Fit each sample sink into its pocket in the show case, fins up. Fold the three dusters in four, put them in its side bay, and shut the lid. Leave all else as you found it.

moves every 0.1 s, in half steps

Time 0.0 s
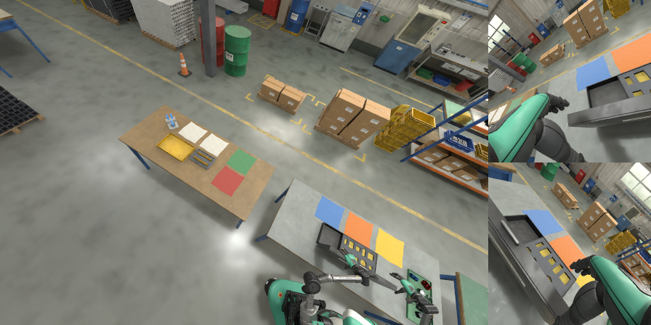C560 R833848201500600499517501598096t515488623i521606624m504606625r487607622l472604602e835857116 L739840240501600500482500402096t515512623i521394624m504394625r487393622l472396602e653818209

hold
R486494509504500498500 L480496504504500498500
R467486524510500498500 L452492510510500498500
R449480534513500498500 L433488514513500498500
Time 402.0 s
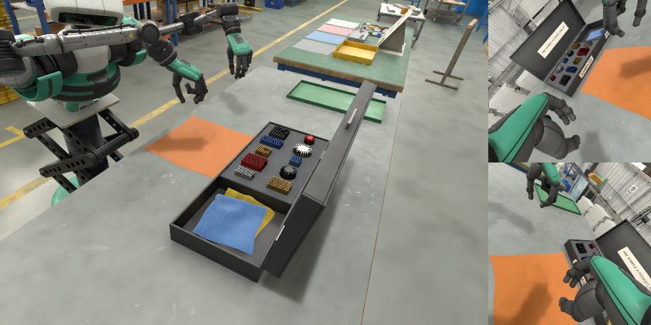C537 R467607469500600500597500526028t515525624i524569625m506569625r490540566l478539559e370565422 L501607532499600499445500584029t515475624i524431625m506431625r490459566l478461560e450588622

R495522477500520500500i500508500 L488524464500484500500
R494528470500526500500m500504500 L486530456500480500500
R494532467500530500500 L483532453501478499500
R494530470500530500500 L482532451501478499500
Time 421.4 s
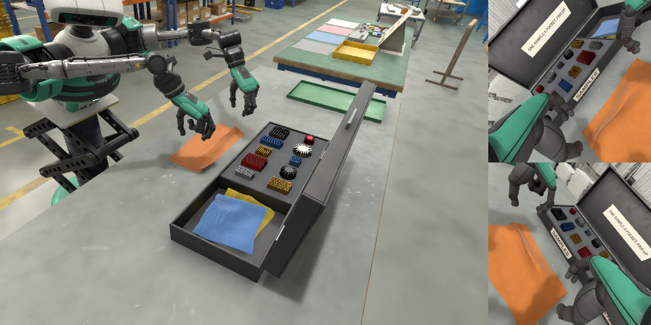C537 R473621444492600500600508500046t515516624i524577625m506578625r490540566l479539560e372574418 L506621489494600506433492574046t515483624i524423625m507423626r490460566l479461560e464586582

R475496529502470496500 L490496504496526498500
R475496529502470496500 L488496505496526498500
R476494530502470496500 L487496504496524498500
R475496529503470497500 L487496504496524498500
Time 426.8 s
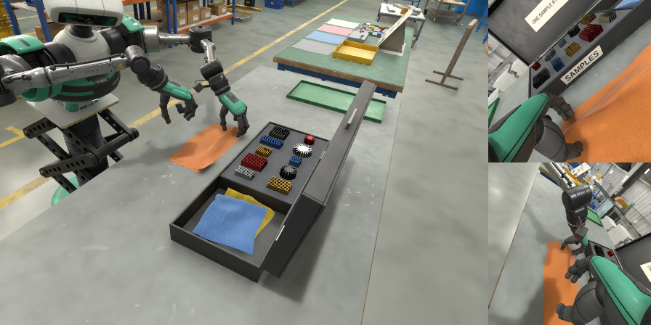C537 R459619461500600500582500557046t515516624i524577625m506578625r490540566l479539560e364580413 L501644490500600500414500552046t515484624i524423625m506423625r490460566l479461560e464594587

hold
L499504501t500506500i500493500m499493500
L494504503t500513500i500486500m499485500
L493504504t500515500i500485500m500484500
L496504504t500512499i500489500m500487500
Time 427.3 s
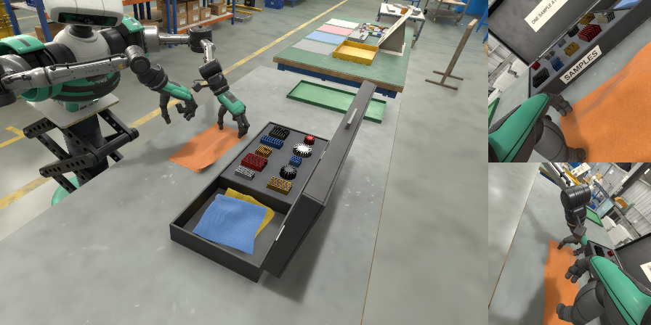C537 R459619461500600500582500557046t515516624i524577625m506578625r490540566l479539560e364580413 L500644491500600500414500552068t515494625i524411625m506412625r490460566l479461560e464594588

L496502504i500496500
L496502504t500499500i500501500m500497501
L496504504t500488501i500506501m500506501r500500499l500500499
L494504505t501477500i500511501m500513500r500500497l501500497
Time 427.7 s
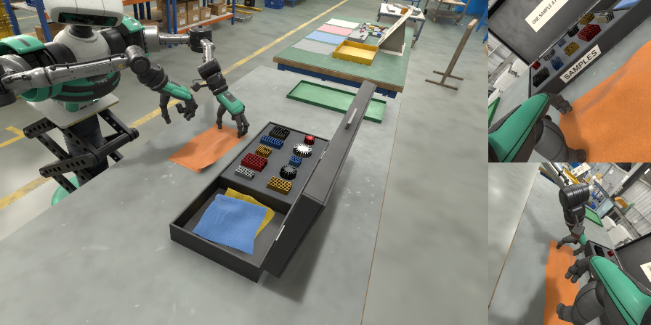C537 R459619460500600500582500557046t515516624i524577625m506578625r490540566l479539560e364580413 L499644491500600500414500552068t515493625i524411626m506408625r490460565l478461559e464594589

Lt500499500i500501500m500502500r500500501l501500500
L497504503t500500499i500499499m500501500r500500501l500500501
Lt500492499i500505499m500506500r500499499l500499500
Lt501485499i500508500m500509500r500500497l501500497
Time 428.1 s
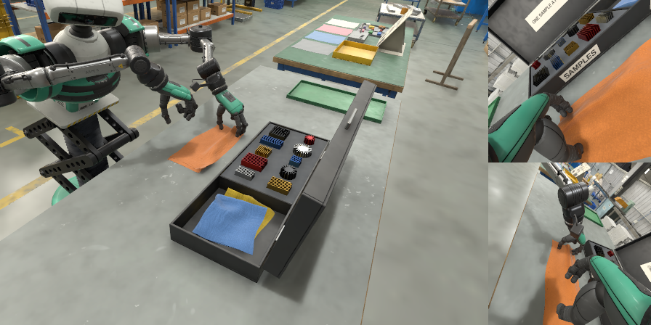C537 R459619460500600500582500557046t515516624i524577625m506578625r490540566l479539560e364580413 L499644492500600500414500552053t515483624i524416625m506416625r490459565l479461558e464594589

Lt501490500i500506500m500507500r500500497l501500497
Lt500496500i500504500m500505500r500500497l501500497
Li500504500r500500497
Lt500501500i500503500m500503500l500499498
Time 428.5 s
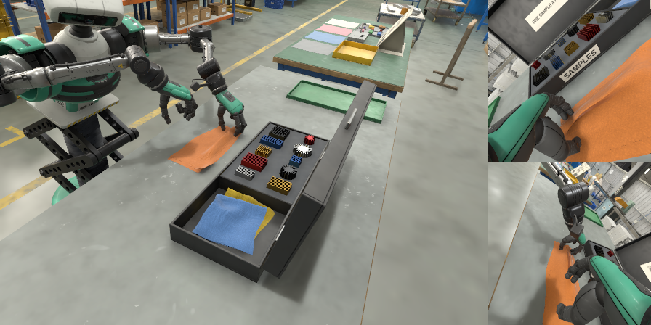C537 R459619460500600500582500557046t515516624i524577625m506578625r490540566l479539560e364580413 L499644492500600500414500552040t516477624i524421625m506422625r490460561l479460555e464594589

Lr500499499
Ll500499500
L500502500504500504500t500502500r500499501l500500501
L501498499508500512500t499505500m500499500r500500502l500501503
L506498497509500516500t499507500i500499500m500498500l500501504
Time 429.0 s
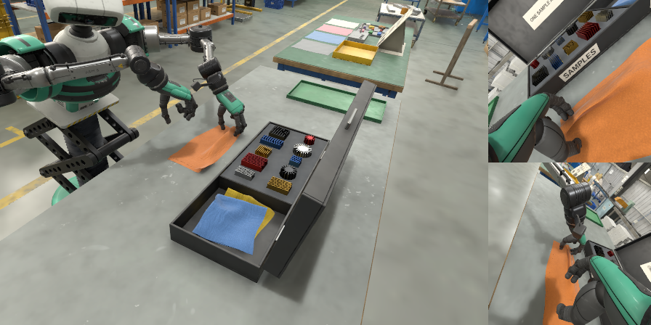C537 R459619461500600500582500557046t515516624i524577625m506578625r490540566l479539560e364580413 L499644492496600502414495551042t515479624i524421625m506423625r491459561l479460556e464594588

L506498497511500517500t500506500r499500502l500501504
L506500497507500513500r499500502l500500502
L507502496m500499501r500500502l500500501
L510504496501500501500r500500502
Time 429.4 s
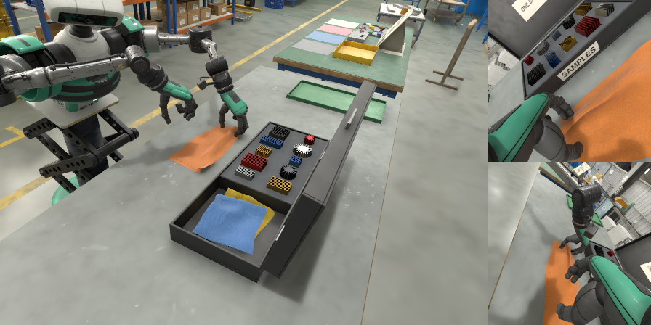C537 R459619460500600500582500557046t515516624i524577625m506578625r490540566l479539560e364580413 L500643491488599507415486551048t515485624i523422625m506422625r490459564l478461559e465593584

L512504495i500498501r500500502
L513504493i500497501m501498501
L512504492
L513504493m501498500
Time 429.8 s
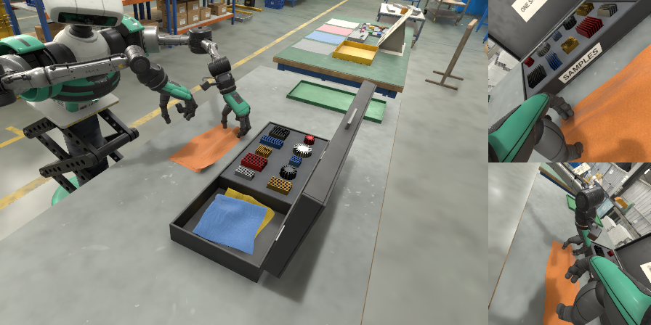C537 R459619461500600500582500557046t515516624i524577625m506578625r490540566l479539560e364580413 L502643489488599507415486551049t515485624i523422626m507422625r490459566l478461559e465594581

L513504493i501497500m500498500
L513504493m500498500
L513504493i501496500
L513504493
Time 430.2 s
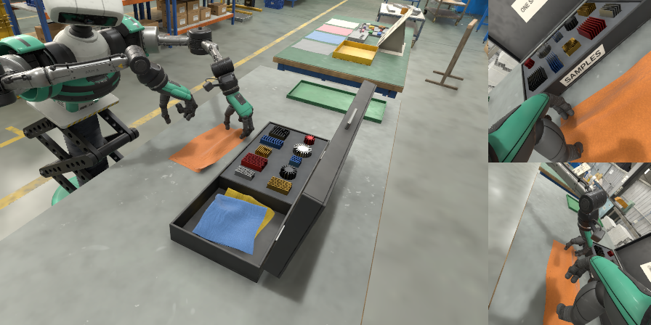C537 R459619461500600500582500557046t515516624i524577625m506578625r490540566l479539560e364580413 L505643488488599507415486551049t515485624i524421625m507421625r490459566l478461559e465594579

L510504493
L509504495i500497500
L509502495m499499501
hold
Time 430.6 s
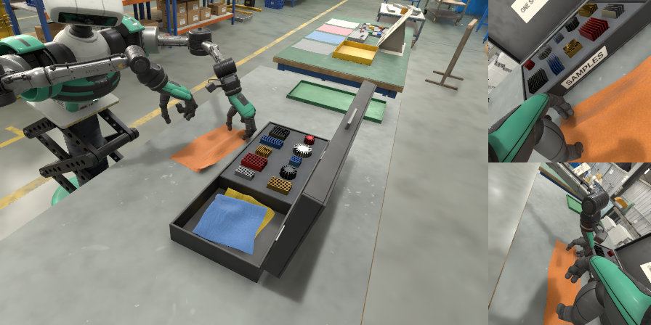C537 R459619461500600500582500557046t515516624i524577625m506578625r490540566l479539560e364580413 L507643487488599507415486551050t515485624i524420625m507420625r490459566l478461559e465594577

hold
Li500498500
hold
Lt500499501i500499500m500501500
R501500501500498500500 L501490501499502499500t500497500i500501500
L499472501499504496500t500499500
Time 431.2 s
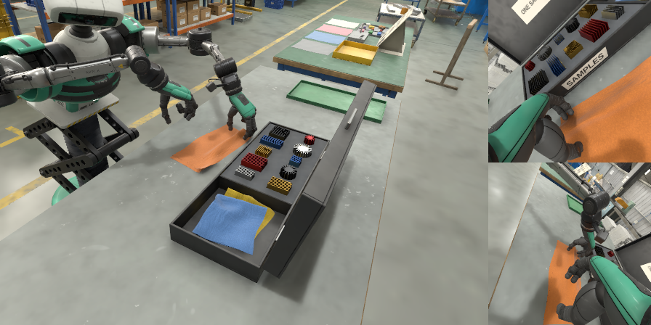C537 R459619461500600500582500557046t515516624i524577625m506578625r490540566l479539560e364580413 L507642487489599507416487552048t515484624i524420625m506421626r490459566l478461559e465594577

R504502502500498500500 L497450503496506493500t500498500m500501500
R504502502500498500500 L496440501495508491500t500493500i500504500m500504499r500500499l501500499
R504502504500496500500 L496450498495514494500t500501500i500503500m500501500r500501500l501500500
R506500503500496500500 L497470497497522497500t500502500
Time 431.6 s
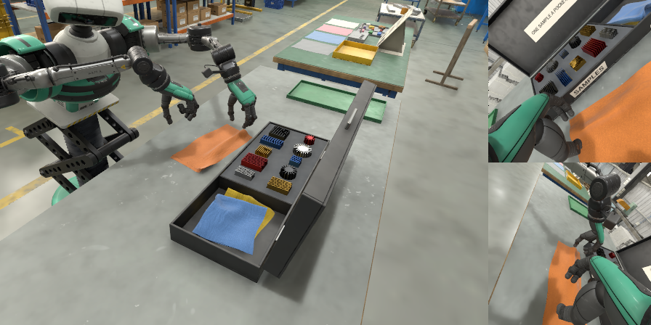C537 R460619461500600500581500559046t515516624i524577625m506578625r490540566l479539560e365581413 L506631487494600504420493559043t515481624i524423625m506424625r490460565l479461559e465591580

R506502503500496500500 L499486496499526499500r500500501l500500501
R506502503 L502490496499528499500e500498506
R506502503500496500500 L502490496497528500500e500496503
R504502502500496500500 L500490494497528500500
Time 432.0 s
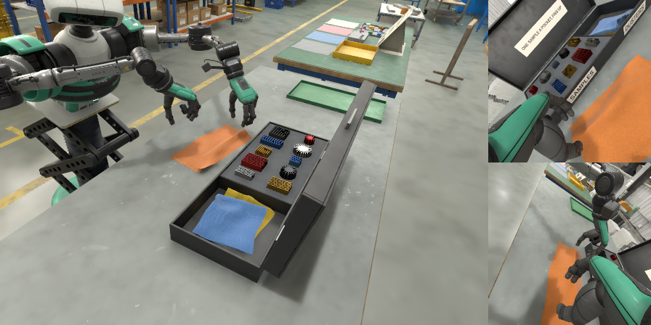C537 R462620462500600500579500562046t515516624i524577625m506578625r490540566l479539560e367581414 L507628485496600504434495575046t515483624i524423625m506423625r490460566l479461560e465591581

R504502502500496500500 L500492494497528500500
R506502503 L499494496497528500500
R506502503500498500500 L500490494497528500500
R504500504500496500500 L500490494499528499500
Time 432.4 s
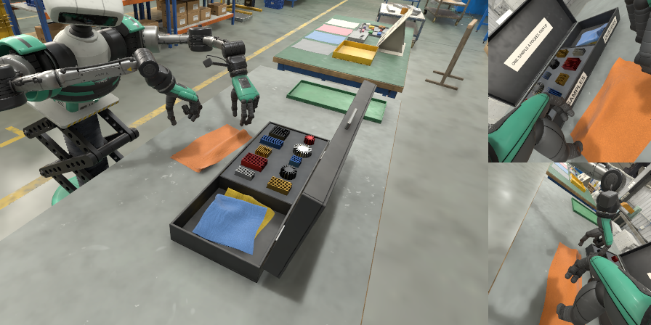C537 R463620462499600500578500563046t515516624i524577625m506578625r490540566l479539560e368581414 L507627484497600503451496587046t515483624i524423625m506423625r490460566l479461560e465592581

R504500504500496500500 L497490494499528499500
R506502503500496500500 L499492496497528500500
R504502502500496500500 L502490496497528500500
R504502502 L500490494499528499500
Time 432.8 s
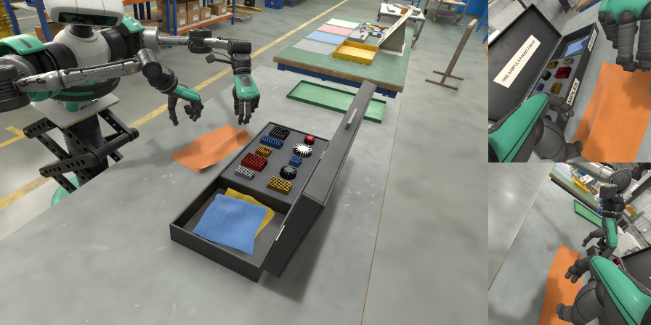C537 R464621463500600500576500565046t515516624i524577625m506578625r490540566l479539560e370582415 L507625483499600502471498596046t515483624i524423625m506423625r490460566l479461560e465594579

R506502503500496500500 L499490496499528499500
R506502503 L499492496497528500500
R504502502499496499500 L500492497497526500500
R504502502 L500492497500524500500
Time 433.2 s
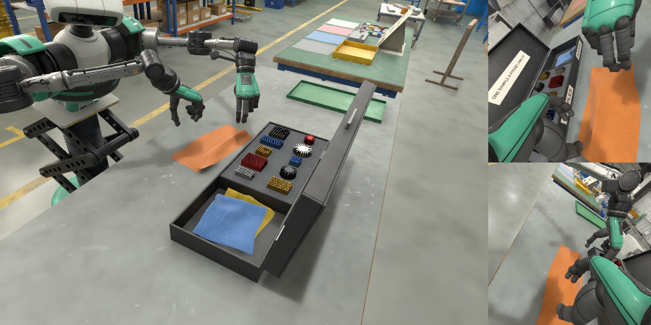C537 R465621463500600500574500568046t515516624i524577625m506578625r490540566l479539560e371582415 L507623482499600500491500600046t515483624i524423625m506423625r490460566l479461560e465595575

R503500503500498500500 L499492496500518500500
L499494496500512500500
L500498500500506500500
R500500500
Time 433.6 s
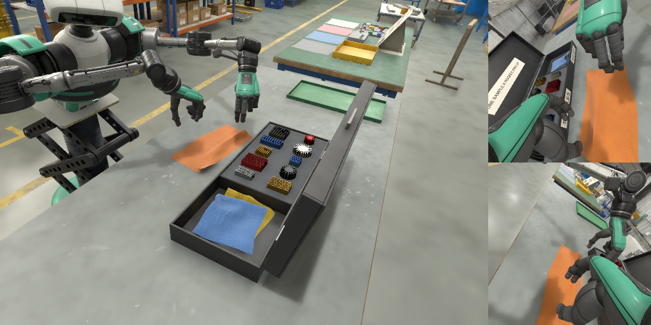C537 R466621463500600500573500568046t515516624i524577625m506578625r490540566l479539560e372582416 L507622482499600501499499600046t515483624i524423625m506423625r490460566l479461560e465594572

hold
hold
hold
R498498504 L497498503 B501500500
R497498508500498500500 L494498508 B503499498
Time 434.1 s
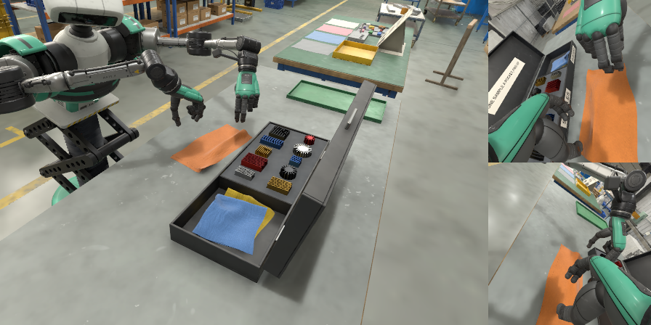C537 R466621464500600500573500568046t515516624i524577625m506578625r490540566l479539560e372582416 L507622482500600501498499600046t515483624i524423625m506423625r490460566l479461560e465594573

R494500514 L492500515e501496524 B506499497
R489502518500498500500 L491502519500498500500 B509499496
R488500522500498500500 L488500525 B511498494
R486498526500498500500 L486500529500498500500 B513497493
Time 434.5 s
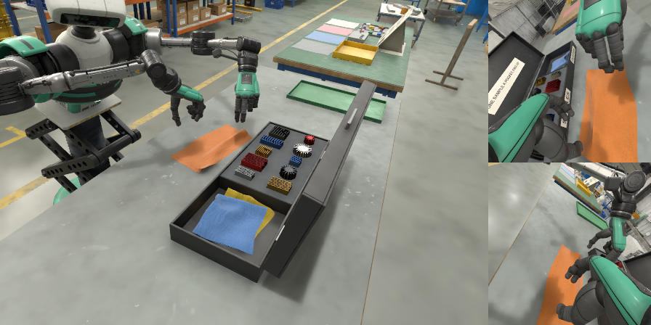C537 R466621464500600500573500568046t515516624i524577625m506578625r490540566l479539560e373582413 L507623482500600500499500600046t515483624i524423625m506423625r490460566l479461560e468594575

R484498526500498500500 L482498531500498500500 B514497493
R483500529500496500500 L482498533500496500500 B514498493
R485500531e499492501 L483500535 B514498493
R486498529500498500500e499492501 L483500532 B514497493
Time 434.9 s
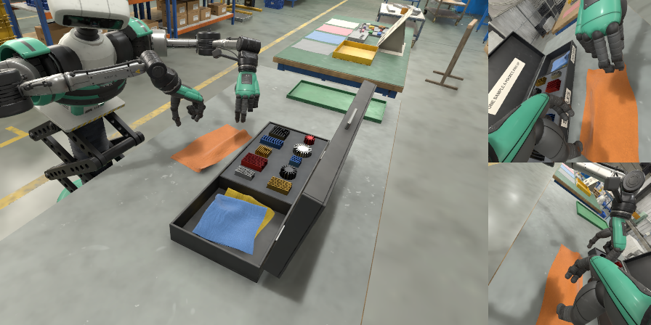C537 R466621464500600500573500568046t515516624i524577625m506578625r490540566l479539560e375581409 L507622482500600500499500600046t515483624i524423625m506423625r490460566l479461560e474595578

R486498524500498500500e499492501 L485498528500498500500 B512497493
R487502518 L485500522 B510498494
R489498518501498499500 L488496519500498500500 B508499496
R494498514 L492498515 B505499498
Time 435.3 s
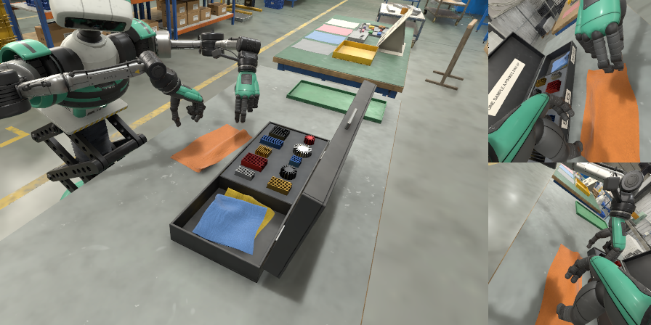C537 R466621463500600500573500568046t515516624i524577625m506578625r490540566l479539560e376580405 L507622481500600500499500600046t515483624i524423625m506423625r490460566l479461560e477596579

B502500499
hold
R497498500
hold
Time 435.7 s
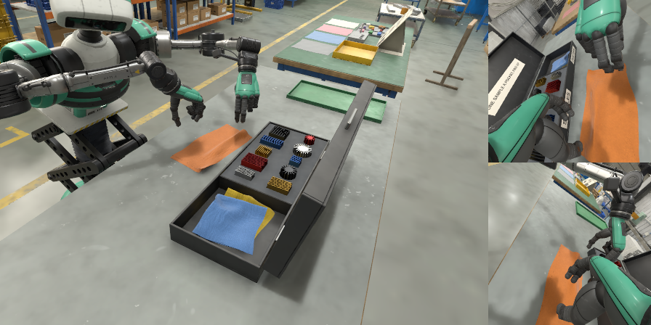C537 R466621463500600500573500568046t515516624i524577625m506578625r490540566l479539560e376580405 L507622481500600500499500600046t515483624i524423625m506423625r490460566l479461560e478596579

hold
R505500506500496500500 L499500493500506500500
R511502512500494500500 L496502484500512500500
R518506519500490500500 L494504476500520500500
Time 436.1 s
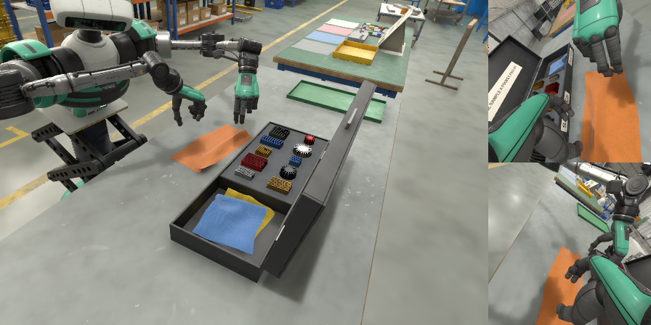C537 R467622465500600500571500570046t515516624i524577625m506578625r490540566l479539560e378581406 L507623479500600500505500600046t515483624i524423625m506423625r490460566l479461560e478596577

R522506523500488500500 L491504470500526500500
R522510526500488500500 L491504467500528500500
R522514526500488500500 L490506469500528500500
R523518525500490500500 L487510468500528500500
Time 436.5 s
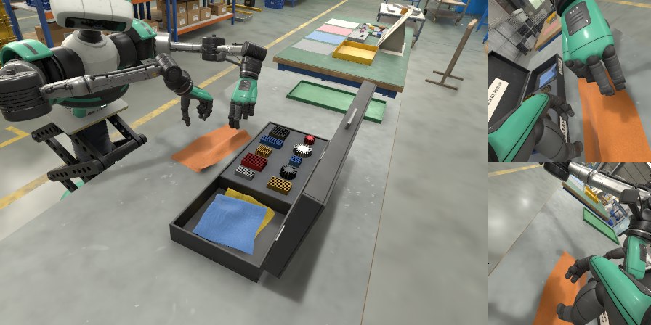C537 R472624471500600500564500576046t515516624i524577625m506578625r490540566l479539560e385582409 L505624472500600500526500597046t515483624i524423625m506423625r490460566l479461560e479597568

R522524523500494500500 L484512468500528500500
R519526520500494500500 L480514470500528500500
R516528518e519506512 L480516470500528500500
R512530516501496499500e512506508 L480516470500528500500
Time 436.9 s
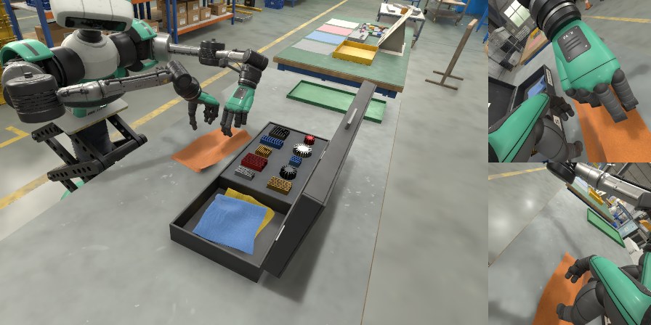C537 R476630475499600500562500579046t515516624i524577625m506578625r490540566l479539560e391585412 L501628466500600500546500589046t515483624i524423625m506423625r490460566l479461560e478599558

R509532513 L480518472500528500500
R505536506 L482526475500524500500
R503536503 L487534480500518500500
R500536503 L492544488499510501500
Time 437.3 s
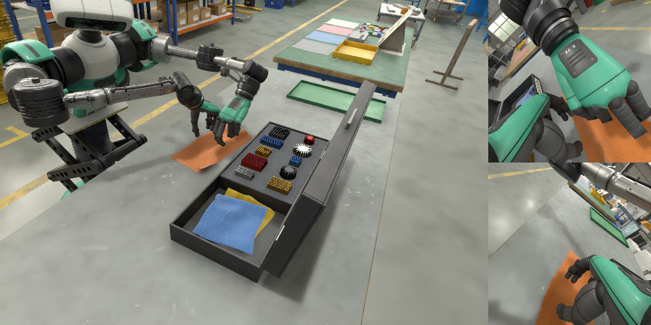C537 R478638476500600501561499579046t515516624i524577625m506578625r490540566l479539560e393588413 L497634460500600500560500580046t515483624i524423625m506423625r490460566l479461560e477601550

R499530501 L497548497499504501500e500516500
R500522500 L500542500
R500516500500498497500 L500528500
L499516501
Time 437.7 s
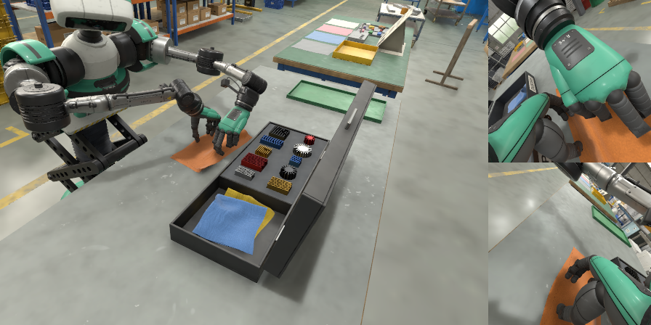C537 R477643476501600501560499580046t515516624i524577625m506578625r490540566l479539560e393590412 L497642460499600500560501580046t515483624i524423625m506423625r490460566l479461560e477604550

R499502499500500500500
hold
L500498500
hold
R499502501 L500502500
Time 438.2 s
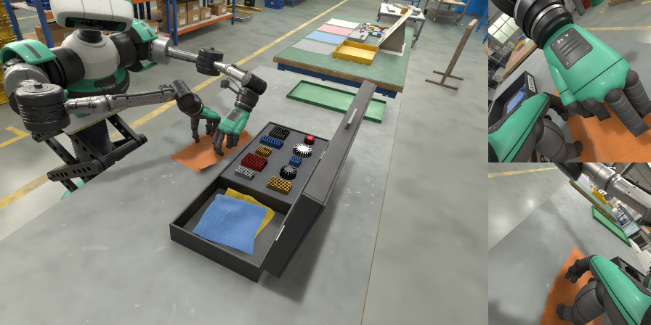C537 R478643476501600501560499580046t515516624i524577625m506578625r490540566l479539560e393590412 L497642460500600500560501580046t515483624i524423625m506423625r490460566l479461560e477605550

R499506501 L500506500
R500508500 L499508501
R500506500 L499506501
R500506500 L500506500
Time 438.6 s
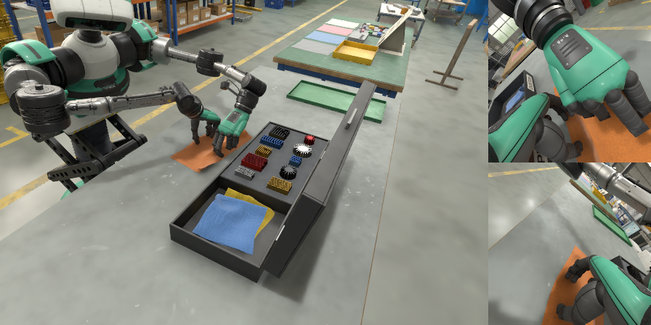C537 R477645476501600501560499580046t515516624i524577625m506578625r490540566l479539560e393591412 L497644460499600499560501580046t515483624i524423625m506423625r490460566l479461560e477605551

R499506501 L500508500
R500508500 L500508500
R500510500
Li500499500m501499500
R500508500 L500510500
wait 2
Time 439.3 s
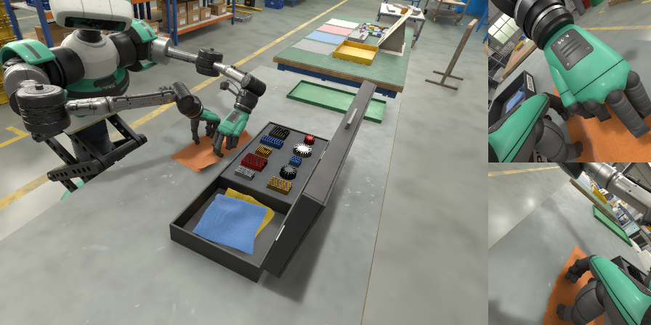C537 R477645476501600500560499580046t515516624i523577625m506577625r490540566l479539560e393591412 L497644460500600499560501580046t515484624i524423625m507423625r490460566l479461560e477606551

Rt501500501
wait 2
Lt500500501m500499501
L500508500i500498501
R500508500 Lm499499501
hold
R500508500500500500500t502500500
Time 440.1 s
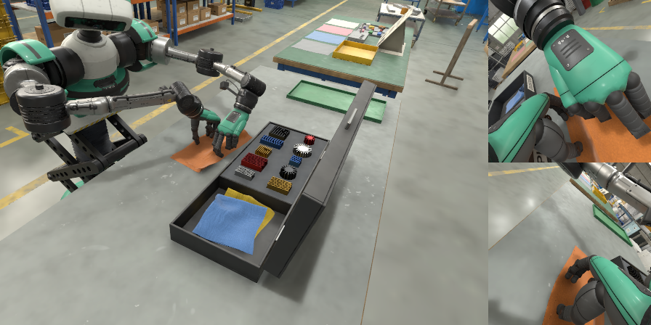C537 R477645476500600500561500580046t514516625i523577625m506577625r490540566l479539560e393591412 L497644460500600499560501580046t515484625i524423626m506423626r490460566l479461560e477606551

L503508500m500499500
Lt501500500
Li500499500
hold
Lt500500499
hold
R500508500501500501500 Li500499499
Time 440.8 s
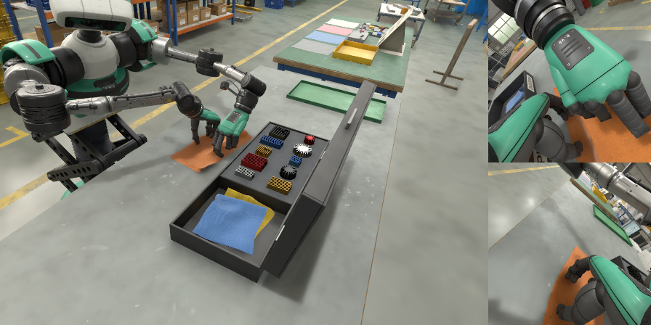C537 R477645476500600500561500580046t515516624i523577625m506577625r490540566l479539560e393591412 L497644460499600499560501580046t515483624i524423626m506423625r490460566l479461560e477606550

hold
R500508500499500501500t502500500 L500508500501500499500
Ri501500501
Rt502500500 Li500501500
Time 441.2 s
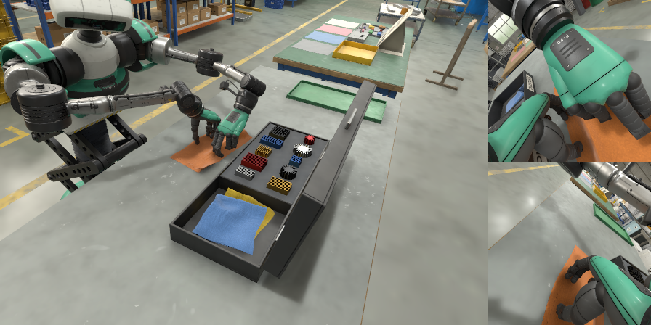C537 R478645476500600499561501579046t516516624i524577626m506577625r490540566l479539560e393591413 L497644460500600499560501580047t515484624i524422625m506423625r490460566l479461560e477606551

L503510500i500501501
Ri500501500 Lt500500501
hold
Lm501499500
Ri500501500
hold
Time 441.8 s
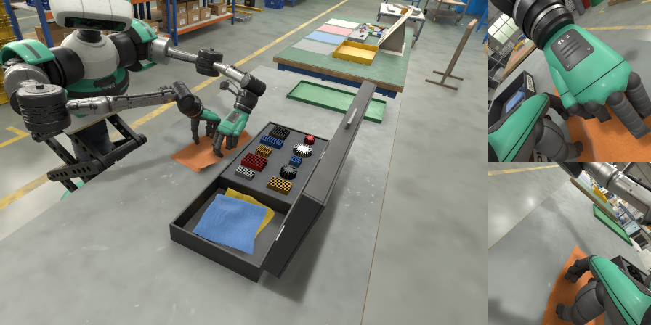C537 R477645476500600500561500579046t516516624i524577625m506577625r490540566l479539560e393591413 L497644460500600499560501580047t515484625i524423626m507422625r490460566l479461560e477606550

Rt500505500i500495500m500495500 Lt500495500i500506500m500505500
Rt499505500 L501510501
Ri500495500m500495500 Lt500494500i500506500m499505500
Rt500505500i500495500m500495500 Lt500495500i500506500m499505500
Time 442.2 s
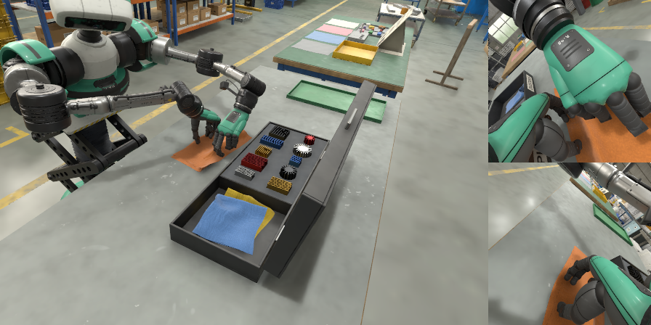C537 R477645476500600500561500579038t515520624i524573625m506572625r490540566l479539560e393591413 L497644460500600499560501580038t515480625i524428626m506428625r490460566l479461560e477606551

Ri500495500m500495500 L503508500t500494500i500506500m500505500
Rt500505500i500495500m500495500 Lt500494500i500506500m500505500
Rt500505500i500494500m500495500 Lt500493500i500506500m500505500
Rt500505500i500494500m500495500 L501510501t500493499i500506499m500505500
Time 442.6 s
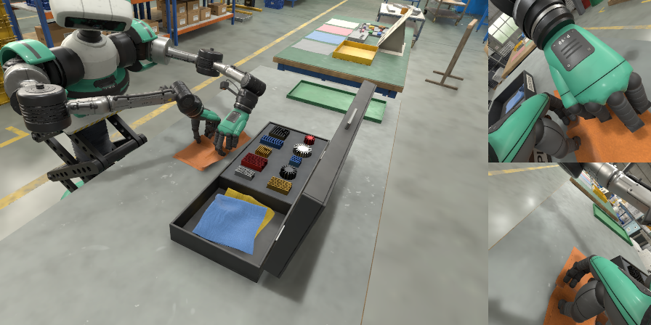C537 R477645476500600500561500579028t515524625i524568626m506566625r490540566l479539560e393591413 L497644460500600500560500580027t515475625i524434626m506433625r490460566l479461560e477606550

Rt500505500i500494500m500495500 Lt500493499i500507499m500505500
Rt500506500i500494500m500495500 Lt500494500m500505500
Rt500506500i500494500m500495500 L501508499i500504500m500505500
Rt500506500i500494500m500495500 Lt500495500i500504500m500505500
